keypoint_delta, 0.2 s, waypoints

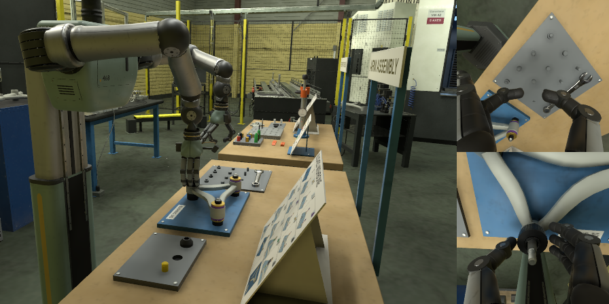R -116 417 1251, 2 100 -2, -7 -1 -100, 55, tips 0 -37 145, 23 35 147, 0 36 147, -23 36 146. L -25 350 1563, -1 100 1, 89 1 45, 27, tips 0 23 129, 23 -101 131, 0 -21 130, -23 -102 129. Base. Camera 499, 1 24 97, 100 -3 0

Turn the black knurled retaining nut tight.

R500500501463502497537500500t500499500i500500500m500500500r500501500 L500500499497499499504499504t500499500i500497498m500500500r500501501 B501499500
